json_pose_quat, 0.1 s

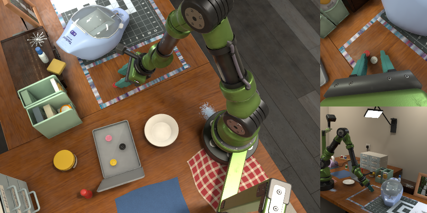R 399 -89 769, 61 12 -78, 19 -98 0, 40. Camera 115 317 1649, 13 -36 -92, -95 -32 -1
{"arm": {"position": [0.399, -0.089, 0.769], "rotation": [0.032, -0.939, -0.092, -0.330], "gripper": 0.040}}

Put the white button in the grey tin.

{"arm": {"gripper": 0.016}}
